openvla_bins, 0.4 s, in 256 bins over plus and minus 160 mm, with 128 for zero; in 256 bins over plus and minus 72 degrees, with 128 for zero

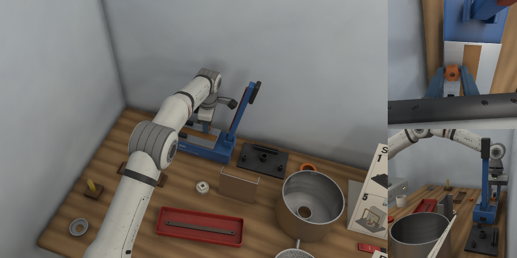R 47 -9 1266, 1 64 77, -22 75 -62, 27. Camera 1062, -1 -64 -77

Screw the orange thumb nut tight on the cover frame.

128 128 128 128 129 129 97
